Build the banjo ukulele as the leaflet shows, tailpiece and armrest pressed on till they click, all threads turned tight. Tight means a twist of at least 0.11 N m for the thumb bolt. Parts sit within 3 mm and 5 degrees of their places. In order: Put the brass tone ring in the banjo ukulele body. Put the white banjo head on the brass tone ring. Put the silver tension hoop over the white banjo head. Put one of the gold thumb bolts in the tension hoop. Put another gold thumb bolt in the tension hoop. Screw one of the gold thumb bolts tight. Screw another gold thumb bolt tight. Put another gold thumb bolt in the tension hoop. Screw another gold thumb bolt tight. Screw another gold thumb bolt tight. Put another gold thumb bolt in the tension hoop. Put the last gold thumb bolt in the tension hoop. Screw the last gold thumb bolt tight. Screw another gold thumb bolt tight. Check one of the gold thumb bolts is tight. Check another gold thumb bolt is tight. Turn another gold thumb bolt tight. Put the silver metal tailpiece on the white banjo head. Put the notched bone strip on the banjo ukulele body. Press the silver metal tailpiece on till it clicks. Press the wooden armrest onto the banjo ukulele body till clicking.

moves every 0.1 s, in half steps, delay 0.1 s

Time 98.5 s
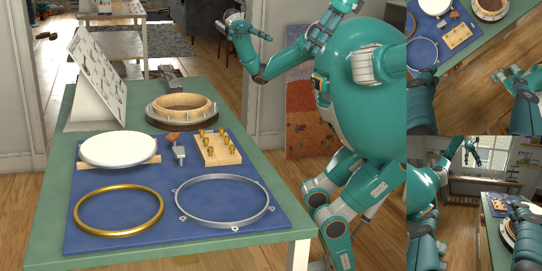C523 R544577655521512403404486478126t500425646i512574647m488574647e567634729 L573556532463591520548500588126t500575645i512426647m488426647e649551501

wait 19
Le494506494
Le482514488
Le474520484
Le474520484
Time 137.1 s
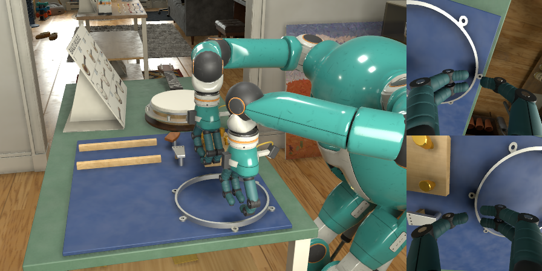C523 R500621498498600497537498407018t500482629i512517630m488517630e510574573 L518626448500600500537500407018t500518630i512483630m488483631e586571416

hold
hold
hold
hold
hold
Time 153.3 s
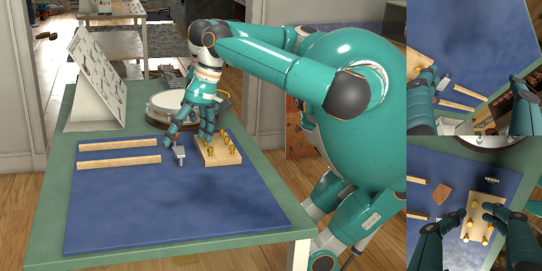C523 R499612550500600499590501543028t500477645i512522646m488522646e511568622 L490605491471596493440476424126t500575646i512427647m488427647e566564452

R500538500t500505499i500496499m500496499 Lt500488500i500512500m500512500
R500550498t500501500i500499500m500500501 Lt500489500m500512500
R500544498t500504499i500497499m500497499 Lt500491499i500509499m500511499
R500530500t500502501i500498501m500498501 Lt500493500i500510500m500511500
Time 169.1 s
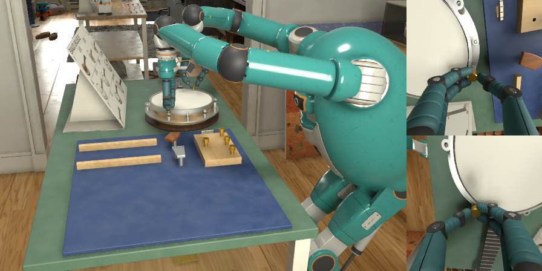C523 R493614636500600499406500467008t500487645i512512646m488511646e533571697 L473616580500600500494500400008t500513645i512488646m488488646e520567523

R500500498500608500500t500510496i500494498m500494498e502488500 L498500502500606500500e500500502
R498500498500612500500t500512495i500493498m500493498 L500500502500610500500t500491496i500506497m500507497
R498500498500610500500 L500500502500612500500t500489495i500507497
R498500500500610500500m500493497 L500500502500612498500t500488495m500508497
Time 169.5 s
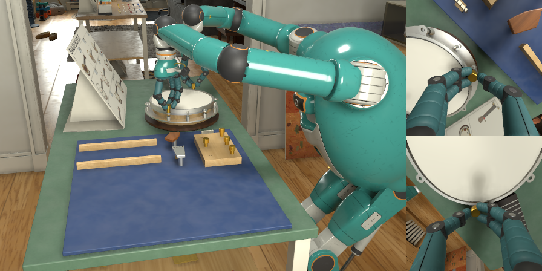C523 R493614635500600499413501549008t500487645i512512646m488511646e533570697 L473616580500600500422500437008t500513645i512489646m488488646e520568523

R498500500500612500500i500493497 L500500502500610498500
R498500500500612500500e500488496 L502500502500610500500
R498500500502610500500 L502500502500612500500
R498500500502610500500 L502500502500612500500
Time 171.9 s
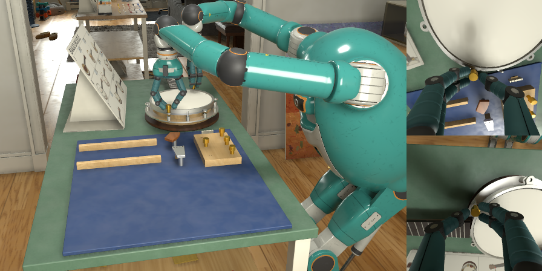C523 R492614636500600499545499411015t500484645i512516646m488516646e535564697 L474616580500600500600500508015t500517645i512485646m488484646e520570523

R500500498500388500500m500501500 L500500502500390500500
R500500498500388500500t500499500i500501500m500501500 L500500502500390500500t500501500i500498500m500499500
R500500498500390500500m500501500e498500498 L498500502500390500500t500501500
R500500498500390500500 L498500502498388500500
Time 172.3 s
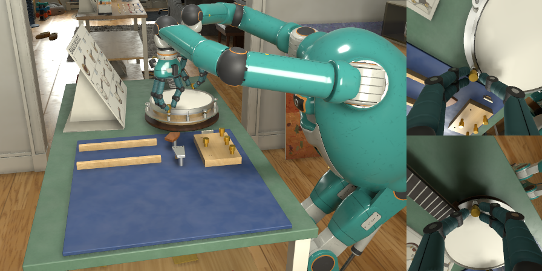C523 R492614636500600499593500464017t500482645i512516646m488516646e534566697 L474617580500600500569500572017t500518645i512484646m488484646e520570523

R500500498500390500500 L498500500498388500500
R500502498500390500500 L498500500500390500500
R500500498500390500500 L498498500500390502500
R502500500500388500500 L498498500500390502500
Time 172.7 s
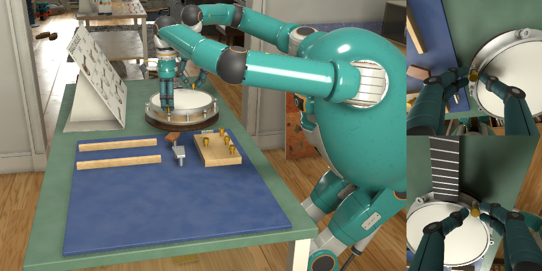C523 R492614635500600499590501545018t500482645i512517646m488517646e534567696 L473617581501600500492500600018t500518645i512483646m488483646e520569524

R502500500498388500500e500502500 L498500500500390500500
R502500498498390498500 L500500498500388500500
R502500498500390500500 L500500498498388500500
R502500500500390500500 L500502498498390500500
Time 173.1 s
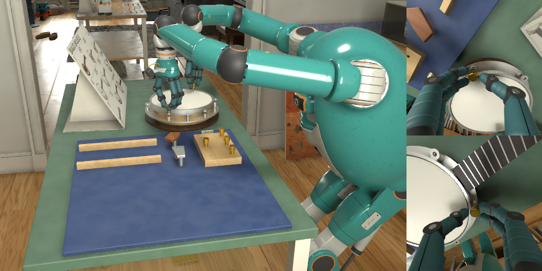C523 R492614635500600499527501596018t500482645i512517646m488517646e533568696 L473616581500600500421500561018t500518645i512483646m488483646e520568524

R502500502500390500500e502502502 L500500500500390500500
R502500502498388500500 L500500498500390500500
R502500500498388500500 L500500498500390500500
R500500500500390500500t500504500i500497500m500497500 L500498498500388500500t500496500i500503500m500503500
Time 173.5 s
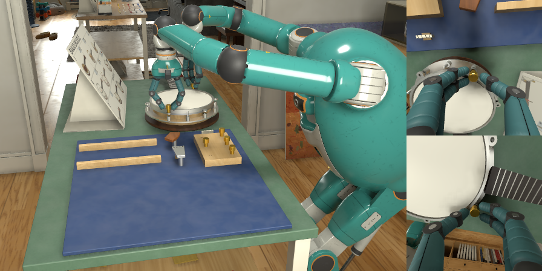C523 R493614635500600499446501584018t500482645i512517646m488517646e533569697 L473617580500600500402500483018t500518645i512483646m488483646e520568524

R500500502500390500500t500505500i500496500m500496500 L502500498500388500500t500495500m500504500
R500500502500390500500t500505500m500496500e504500504 L502500498500390500500t500495500i500504501
R500500502500390500500t500501500i500501500m500501500 L502500500498390500500i500504501m500504501
R500498502500396500500t500504498i500499499m500498499 L502500500498396500500t500497499i500501500m500501500
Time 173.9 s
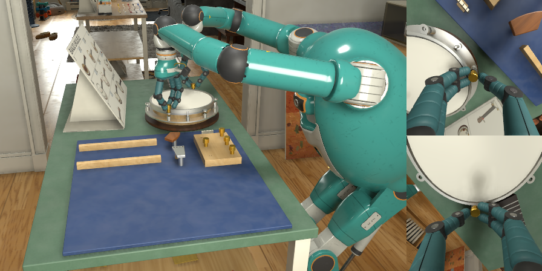C523 R493614635500600499401500517012t500485646i512514646m488514646e533570697 L473616580500600500447500415012t500515646i512485646m488486646e520567523

R500500502500436500500t500509496i500495498m500495498 L500500500500436500500t500493497i500503498m500505498
R498500500500478500500t500512495i500492497m500492497 L500500500500478500500t500488495i500506497m500508496
R498500500500496500500t500511495 Lt500491496i500504498m500506497
Rt500512495i500492498m500493498 Li500505498m500506498
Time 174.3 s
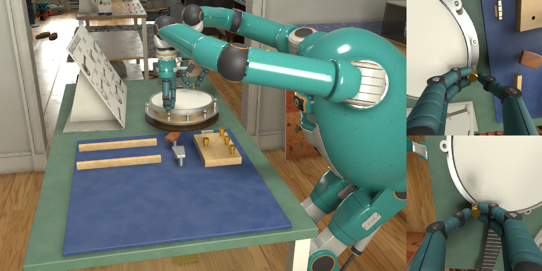C523 R493614636500600499405500468009t500487645i512513645m488512646e533571697 L473617580500600499494499400008t500513645i512487646m488487646e520567523

R498500500500508500500i500493498 L500498502502508500500t500492497
R498500500500548500500 L500498502502546500500
R498500500500590500500 L500498502500588500500t500491497m500506498
R498500500500608500500 L500500502500606500500t500489496i500506498m500507497
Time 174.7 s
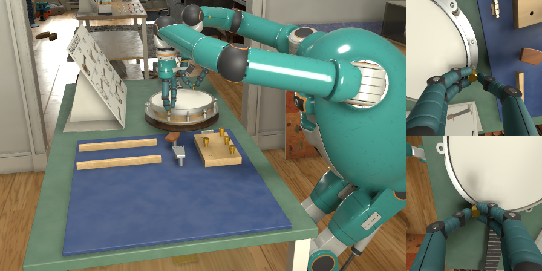C523 R493614636501600499400500490008t500487645i512512646m488512646e533571697 L473617580500600500471500404008t500513645i512488646m488488646e520567523

R498500500500612500500e502486498 L500500502500610500500t500488495m500508497
R498500500502614500500 L500500502500612500500i500507498m500509497
R498500500502614500500 L500500502500612498500i500506498
R498500500500614502500 L500500502500612498500
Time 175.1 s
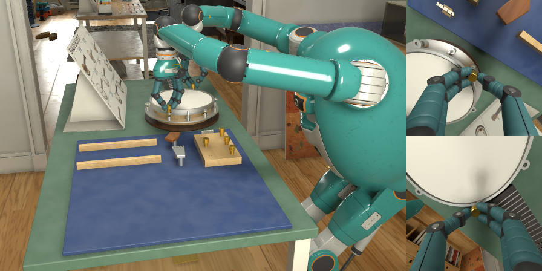C523 R493614635501600499419501559008t500487645i512512646m488512646e533569696 L473617580500600500415500448007t500513645i512488646m488488646e520568523

R498500500500614502500 L500500502500612500500
R498500500500612500500 L502498502500610500500t500490496i500505498m500507497
R498500500500612498500e502486498 L502498502500610500500
R498500502502612500500 L502500502500610500500i500504499
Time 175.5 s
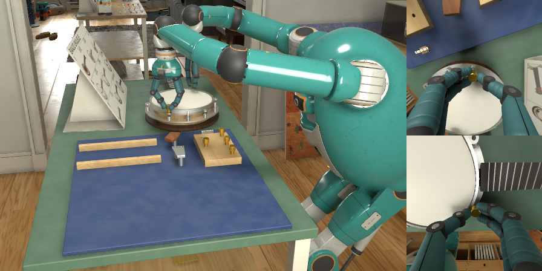C523 R493614635500600499490501599008t500487645i512512646m488512646e533569696 L473617580500600500404501528007t500513645i512488646m488488646e520568524

R498500502502612500500 L502498500500612500500t500491496
R498500502500610500500 L502498500500612500500
R498500502500610500500 L502500500500610500500m500506497
R500498502502612500500 L502500498502610498500
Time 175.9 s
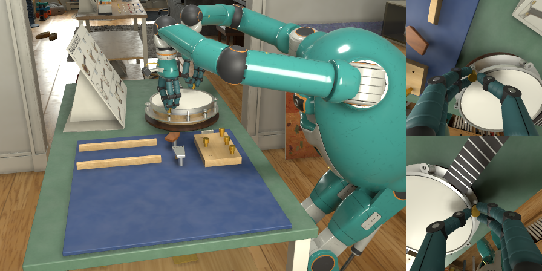C523 R492614635500600499567501574008t500487645i512512646m488512646e534567696 L473617581500600499457501590008t500513645i512488646m488488646e520569524

R500500502502612500500e502492500 L502498498502610498500
R500500502500610500500 L502498498500610500500
R502498502500610500500 L500498498500610500500
R502500502500610500500 L500498496500610500500
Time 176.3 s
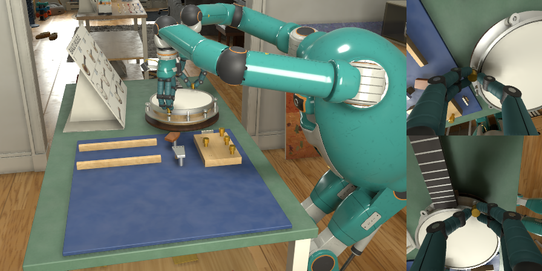C523 R492614636500600499600500500008t500487645i512512646m488512646e534566696 L474617581500600500538500593008t500513645i512488646m488488646e520569524

R502500502502610500500e502488498 L500498496502612500500t500490496m500508497
R502498502502610500500 L500498496502610500500
R502498502500612500500t500508497i500495498m500494498 L498498496500610500500t500492497i500503499m500506498
R502500500500612500500t500503499i500498499m500498499 L498498498500612500500t500497499i500501499m500502499
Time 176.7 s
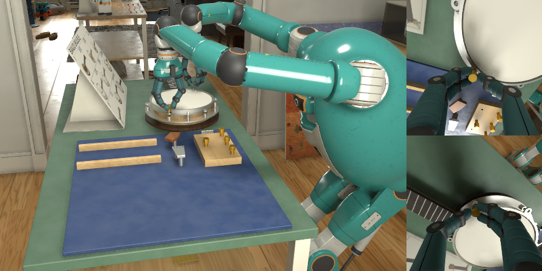C523 R492614636500600499567499426008t500487645i512512646m488512646e535564696 L474617581501600500594499534008t500513645i512488646m488488646e520570523

R502500500500604500500t500499500i500501500m500501500 L498498498500604500500t500501500i500499500m500499500
R502500500500566500500t500498500i500502500m500502500 L498500498500566500500t500502500i500498500m500497500
R500500500500520500500t500497500i500503500m500503500 L498500498500520500500t500503500i500496500m500496500
R498500500500462500500e500494498 L500500500500462500500
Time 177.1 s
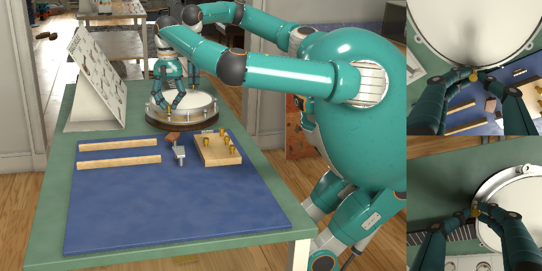C523 R493614636500600499504499400011t500485645i512513646m488514646e535564697 L474617580501600500594499466011t500515646i512487646m488487646e520570523

R498500498500414500500i500502500 L500500502500414500500t500502499m500498500
R498500498500394500500 L500500502500394500500
R498500500500390500500t500499500m500501500 L500500502498390500500
R500500500500388500500i500501500m500501500 L500500502498388500500t500501500i500499500m500499500
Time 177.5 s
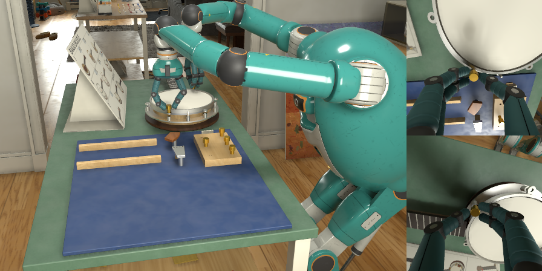C523 R492614636500600499552499415015t500483645i512516646m488516646e535564697 L474616580501600500599499516016t500518645i512484646m488484646e520570523

R500500498500388500500t500499500 L500500502500388502500
R500500498500390500500t500499500m500501500e496502496 L498500502500390502500
R498500498498390500500 L498500500500390500500
R500500498498390500500 L500500502500390500500
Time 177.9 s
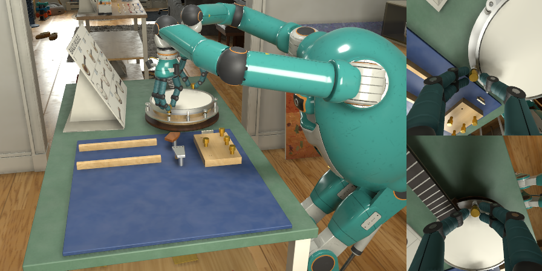C523 R492614636500600499600500492017t500482645i512517646m488517646e534566696 L473616581500600500545500589018t500518645i512483646m488483646e520569524

R502500498500388500500i500501500 L498500500500388500500
R500500498500388500500e496502496 L498500500500388500500
R500500500500390500500 L498500500500390500500
R502500500500390500500 L498500500498390500500
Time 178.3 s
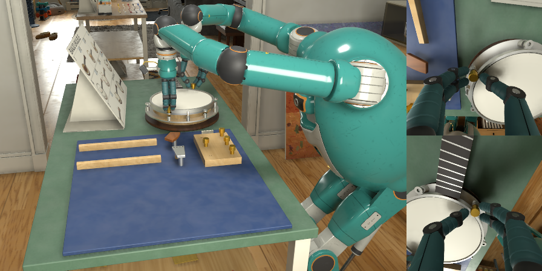C523 R492614635500600499580500561018t500482645i512517646m488517646e534567696 L473617581500600500474500597018t500518645i512483646m488483646e520569524

R502500500500390500500 L500500500498390500500
R502500498498390500500 L500500498500390500500
R502500498498388500500e500502500 L498500496500390500500
R502500500500388500500 L500500498498388500500
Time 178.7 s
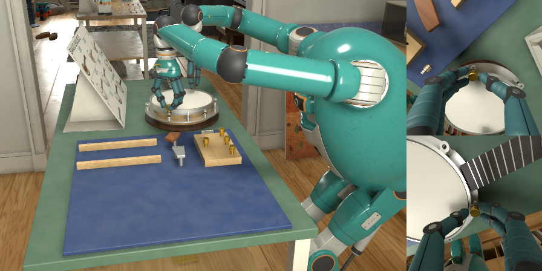C523 R492614635500600499509501600018t500482645i512517646m488517646e533569696 L473617581501600500411500546018t500518645i512483646m488483646e520568524

R502500502500390500500 L500500500498388500500
R502502502500390500500 L500500500500390502500
R502500500500390500500t500504500i500497500m500497500 L500500498500390502500t500497500i500503500m500503500
R500500500500390500500t500505500m500496500e500504500 L502500498500390500500t500496500i500504500m500504500
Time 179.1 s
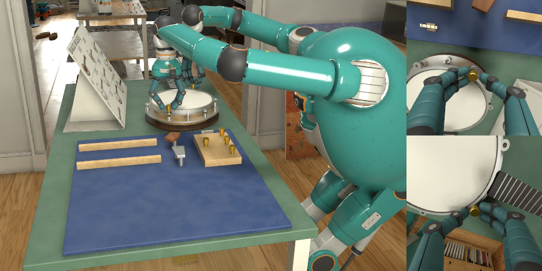C523 R493614635500600499432501573018t500482645i512517646m488517646e533570697 L473617580500600500406500465018t500518645i512483646m488483646e520568524

R500500502498390500500i500496500 L502500498500390500500t500496500
R500498504498390500500t500503500i500496500m500496500 L502500498500388500500t500496500i500504500m500504500
R500500502500396500500t500502499i500500501m500499500 L502500500500396500500t500497499i500501500m500502500
R498500500500434500500t500507497i500497499m500496499 L500500500500436500500t500493497i500504498m500505498
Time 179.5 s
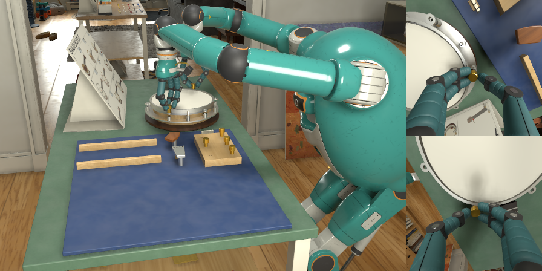C523 R493614636500600498400500499011t500485646i512514646m488514646e533571697 L473617580500600500463500407011t500515645i512486646m488486646e520567523

R498500500t500511495i500494497m500494497 L500500500500478500500t500488494i500507496m500508496
Lt500489495i500507497
Rt500511495i500494498m500493497 Lt500488495i500508497m500508497
Rt500512495
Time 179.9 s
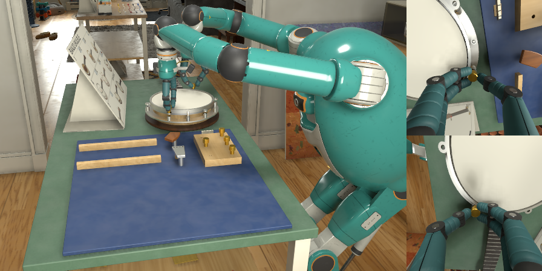C523 R493614636500600499405500470008t500487645i512512645m488512646e533572697 L473617580500600500491500400008t500513644i512488645m488488645e520567523

Rm500493497
R498498500500526500500e500492500 L500498500500524500500
R498498500500570500500 L500498502500568500500e498506504
R498498500502600500500 L500498502500600500500
R498498500502612500500e500488496 L500498502500610498500
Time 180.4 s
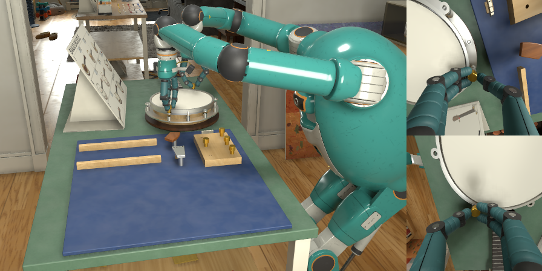C523 R493614636501600499400500493008t500487645i512512646m488512645e533571697 L473617580500600500468500405007t500513645i512488645m488488646e520567523

R498498500502614500500 L500498502500612498500
R498498500500614502500 L500498502500610500500
R498498500500614502500 L500498502500610500500
R498498500500614500500 L500498502500612500500
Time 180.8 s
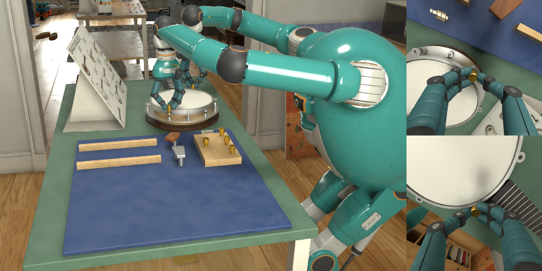C523 R493614635500600499427501569008t500487645i512512646m488512645e533570697 L473617580500600500409500459007t500513645i512488645m488488646e520568524

R498498500502612500500e500490498 L500498502502612500500
R498498500502612500500 L500498500500610500500
R498498502500614500500 L500498500500610500500
R498498502500614500500 L502498500500610500500
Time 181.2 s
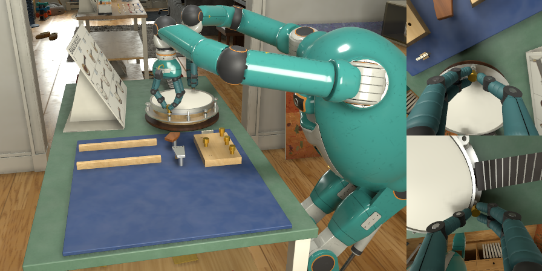C523 R492614635500600499513501599007t500487645i512512646m488512645e533568696 L473617581500600500413500550007t500512645i512488645m488488646e520569524

R500498502502612500500e502486498 L502498500500610500500
R500498502502612500500 L500498498500612500500
R500498502500610500500 L500498498500610500500
R500498502500610500500 L500498498502610500500
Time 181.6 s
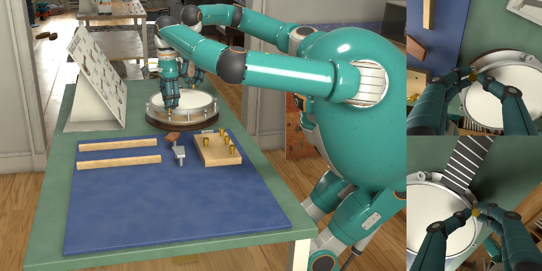C523 R492614635500600499576501565008t500487645i512512646m488512645e534566696 L473617581500600499469501595007t500513645i512488645m488488646e520569524

R500498502502612500500 L500498498502610500500
R502498502502612500500 L500498496500610500500
R502498502500610500500e504488500 L500498496500610500500
R502498502500610500500 L500498496500612500500
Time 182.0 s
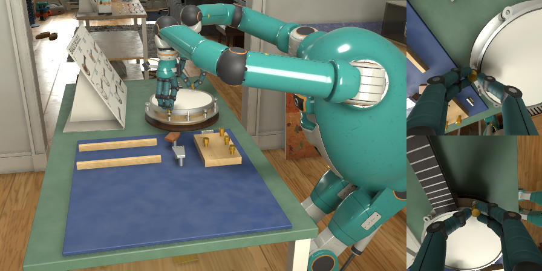C523 R492614636500600499599500487007t500487645i512512646m488512645e534566696 L474617581500600500549500587007t500513645i512488645m488488646e520570524

R502498502500610500500 L500498496500612500500
R502498502500610500500 L498498496500610500500
R504498500500612500500t500506498i500497499m500496499 L498498496500610500500t500494498i500504499m500504499
R504498500500612500500t500499500i500499500m500499500e506488502 L498498498500610500500t500499500i500501500m500500501
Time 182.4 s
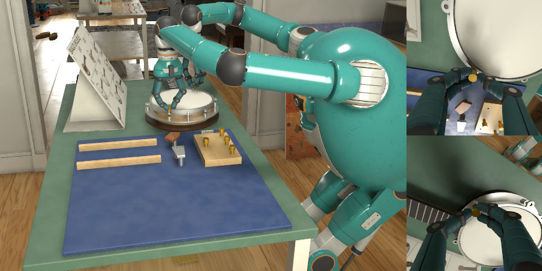C523 R492614636500600499557499418007t500488645i512512646m488512646e535564697 L474617581500600500598500521007t500513645i512488645m488489646e520570523

R502498500500588500500t500498500i500501500m500501500 L500498498500586500500t500501500i500498500m500498500
R500498500500546500500t500497500i500503500m500503500 L500498498500546500500t500502500i500497500m500497500
R500500500500490500500 L500500500500492500500t500502499
R498500500500434500500 L500500502500434500500
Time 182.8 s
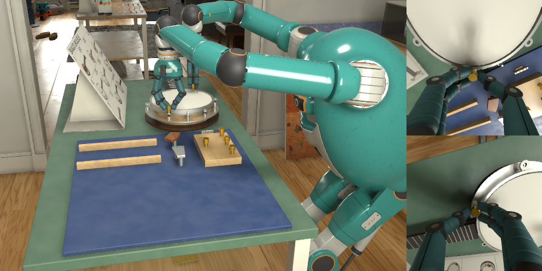C523 R492614636500600499499499400012t500485645i512514646m488514646e536563697 L474617580500600499592500462011t500515645i512486646m488487646e520570523

R498500500500400500500t500499500 L500500502500400500500
R498500498500390500500t500498500i500501500 L500500502500390500500t500501500m500499500
R500502498500390500500i500502500m500501500e496502496 L500500502500390500500t500502500i500499500m500498500
R500500498500390500500 L500500502500390500500
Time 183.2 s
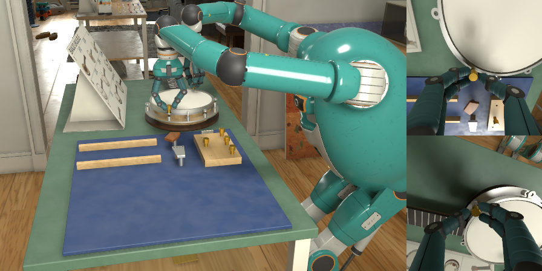C523 R492614636500600499559499419015t500483645i512515646m488516646e535565697 L474616580500600500597500524014t500516645i512485646m488485646e520570523

R500498498500388500500t500499500m500502500 L498500502500390500500t500502501i500498501
R498500498500388500500 L498500500500388500500m500499501
R498502498500390500500 L498500500498388500500
R500500498500390500500e498500498 L498500500498390500500m500499500
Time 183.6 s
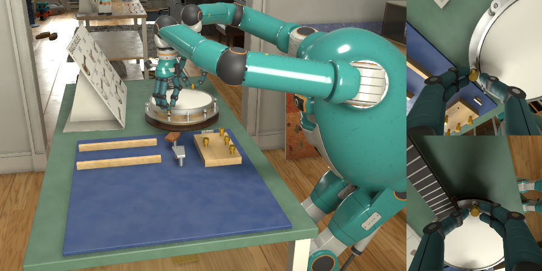C523 R492614636500600499599500490018t500482645i512517646m488517646e534566696 L474616581501600500547500588018t500519645i512483646m488484646e520570524

R502500500500390500500 L500500502500390502500
R502500500498390500500 L500500500500388502500
R502500498498390500500 L498502498500390500500
R500500500500388500500 L496500500500390500500
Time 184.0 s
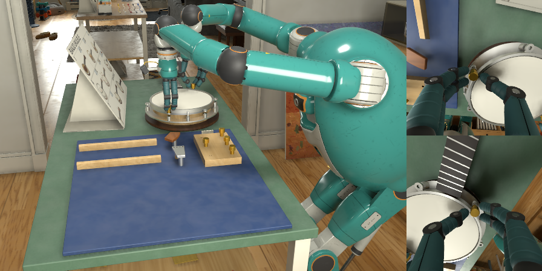C523 R492614635500600499575501566019t500482645i512517646m488518646e534567696 L473617581500600500466500594018t500519646i512483647m488483646e520569524

R502500500500388500500 L498500498500390500500
R502500498500390500500e498502498 L500500498500390500500
R502500500500390500500 L500500498498390500500
R502500500500390500500 L500498498498388500500
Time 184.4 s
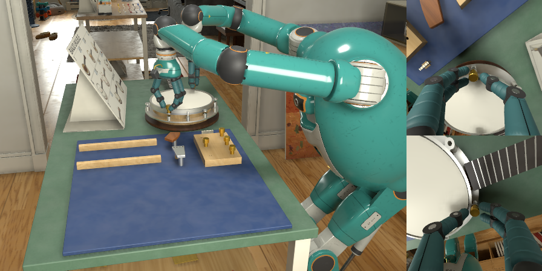C523 R492614635500600499501501600019t500482645i512517646m488518646e533568696 L473617580500600500408500539019t500519646i512483647m488483646e520569524

R502500502498390500500 L500498500500388500500
R502500500498390500500 L500500498500390500500
R500500502500388500500t500505500i500496500m500496500e502502502 L502500498500390500500t500495500i500505500m500504500
R500500502500388500500 L502500498500390500500
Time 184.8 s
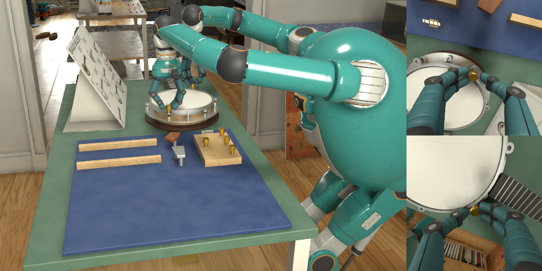C523 R493614635500600498427501568019t500482645i512517646m488518646e533570697 L473617580500600500409500457019t500519646i512483647m488483646e520568524

R500498502500390500500 L500500498498390500500t500495500i500505500m500504500
R500500502500390500500t500499500i500497500m500496500 L500500500498388500500t500498499i500502499m500501499
R500500502500414500500t500504498i500498499m500498499 L502500500500414500500t500494497i500504498m500504498
R500502500500458500500t500509496i500495498m500495498 L502500500500458500500t500490495i500507497m500507497
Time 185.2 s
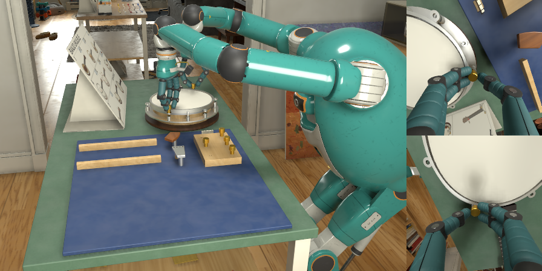C523 R493614636500600499400500491012t500485646i512514646m488514646e533571697 L473616580501600499471500404011t500515646i512487647m488486646e520567523

R500500500t500511495i500493497m500495497 L500500500t500488495i500508497m500509497
Rt500510496m500495498 Li500508497
Rt500507498i500495499m500496499
Ri500495498
R498498500500508500500 L500500500500508500500
